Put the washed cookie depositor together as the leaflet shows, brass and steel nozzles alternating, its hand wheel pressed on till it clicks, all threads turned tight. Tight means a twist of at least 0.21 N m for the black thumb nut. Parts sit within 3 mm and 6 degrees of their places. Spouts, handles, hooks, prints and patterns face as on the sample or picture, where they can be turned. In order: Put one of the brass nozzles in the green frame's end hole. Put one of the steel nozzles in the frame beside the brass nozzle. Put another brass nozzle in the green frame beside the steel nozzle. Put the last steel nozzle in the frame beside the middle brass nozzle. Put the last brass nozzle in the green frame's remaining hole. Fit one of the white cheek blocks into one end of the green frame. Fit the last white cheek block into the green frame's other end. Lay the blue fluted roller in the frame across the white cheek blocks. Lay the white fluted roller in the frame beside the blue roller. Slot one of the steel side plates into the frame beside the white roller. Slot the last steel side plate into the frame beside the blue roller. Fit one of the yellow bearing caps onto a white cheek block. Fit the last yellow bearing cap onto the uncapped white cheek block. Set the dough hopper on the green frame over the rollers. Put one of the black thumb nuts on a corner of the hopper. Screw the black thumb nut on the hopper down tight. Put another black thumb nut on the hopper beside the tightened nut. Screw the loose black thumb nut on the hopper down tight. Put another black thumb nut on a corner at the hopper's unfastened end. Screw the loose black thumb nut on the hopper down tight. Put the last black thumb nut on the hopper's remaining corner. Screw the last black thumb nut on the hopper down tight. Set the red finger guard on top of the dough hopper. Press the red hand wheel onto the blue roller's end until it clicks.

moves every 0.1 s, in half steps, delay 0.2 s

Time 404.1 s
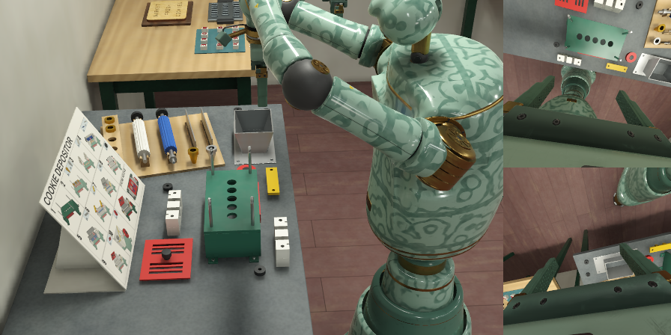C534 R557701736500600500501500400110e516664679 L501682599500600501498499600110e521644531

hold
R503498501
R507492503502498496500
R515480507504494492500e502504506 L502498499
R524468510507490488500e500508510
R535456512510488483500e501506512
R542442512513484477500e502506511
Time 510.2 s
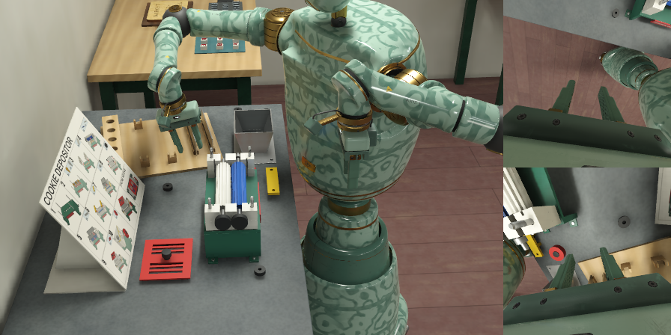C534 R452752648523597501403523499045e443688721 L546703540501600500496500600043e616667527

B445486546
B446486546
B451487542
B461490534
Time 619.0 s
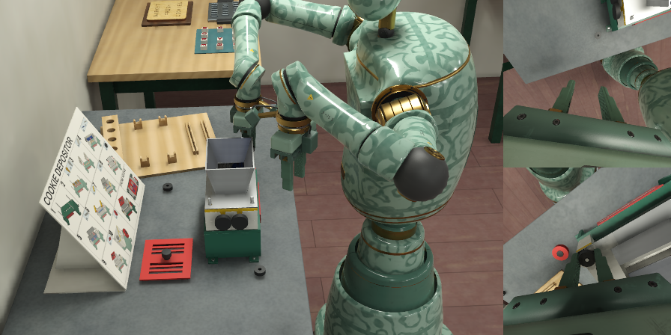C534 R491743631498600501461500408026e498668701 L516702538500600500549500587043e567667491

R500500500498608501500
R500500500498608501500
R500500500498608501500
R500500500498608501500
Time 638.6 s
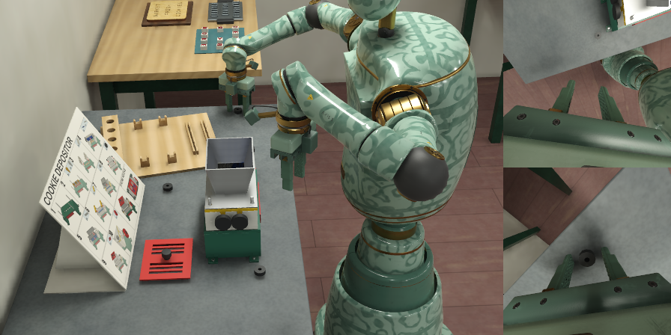C534 R480782751500600500588500452050e548699760 L516702538500600500549500587043e567667491

R500498500500500500466
hold
hold
hold
R502494499500498500500
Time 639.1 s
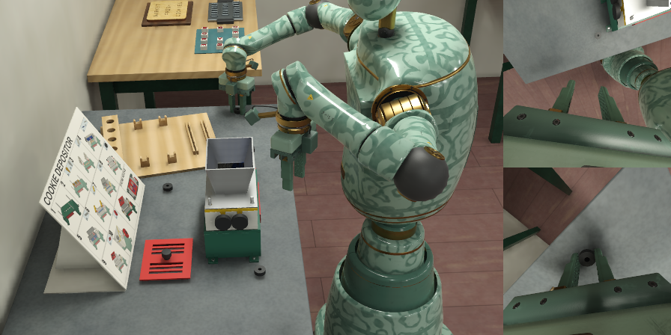C534 R480781751500600500588500452027e548699760 L516702538500600500549500587043e567667491

R502466496500486500500
R502436489500468500500
R503422469500442500500
R505422451500418500500
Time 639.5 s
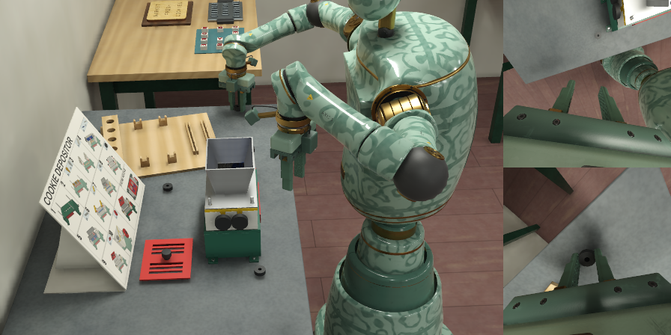C534 R480779751500600500590500456027e548698760 L516702538500600500549500587043e567667491

R505426441500408500500
R505432436500410500500
R505440441499426498500e493480500
R505450451499448498500
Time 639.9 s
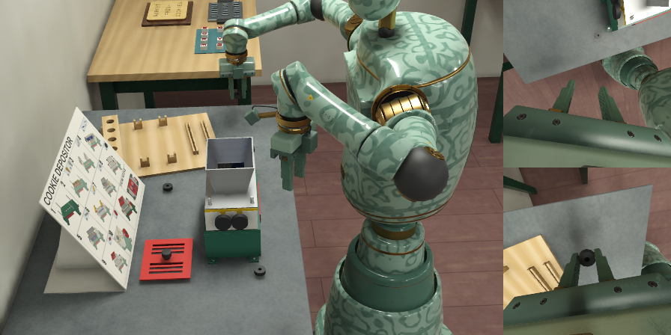C534 R481760740499600501598501518027e550693761 L516702538500600500549500587043e567667491

R502470472500474500500
hold
hold
R501500502
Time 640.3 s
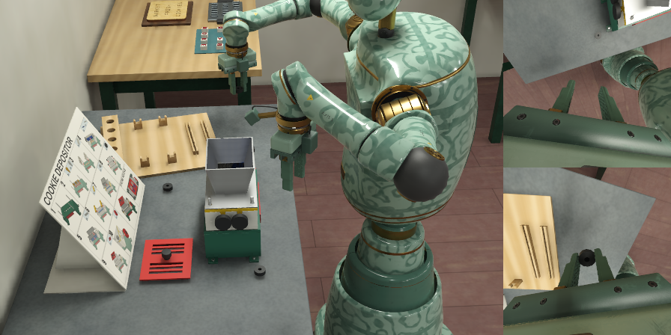C534 R482751731500600501587500549027e549690761 L516702538500600500549500587043e567667491

hold
B501507505
B502518514
B503530523
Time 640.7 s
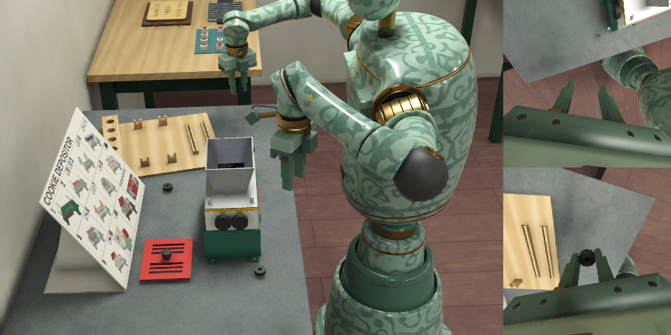C534 R482752731500600500587500549027e549690761 L516702538500600499549501587043e567667491

B504541531
B505549536
B505554540
B505555541
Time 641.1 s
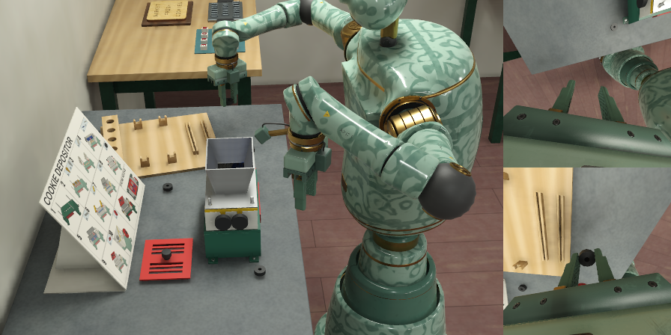C534 R473752708500600500583500555027e540690746 L522702518500600499542501591043e575667477

B505554540
B505549537
B504541532
B503532524
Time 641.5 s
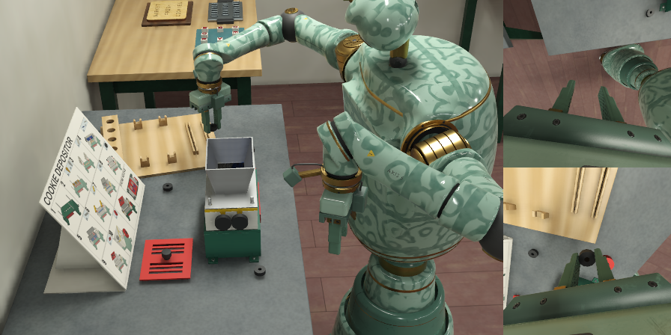C534 R464751673500600501577500564027e524690715 L533702489500600500532500595043e592667453

B502520515
hold
R499502506497500499500
hold
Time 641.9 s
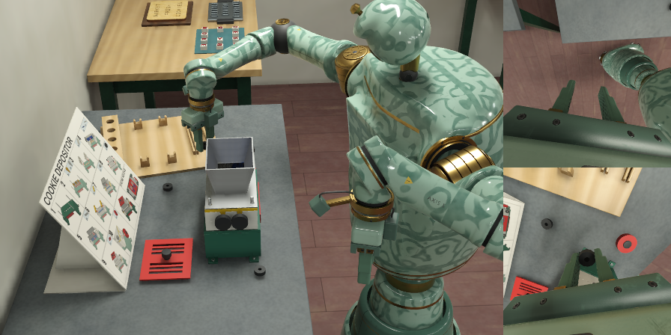C534 R461751648499600501572500570027e517690696 L543702470500600500524500597043e605667439

hold
hold
hold
hold
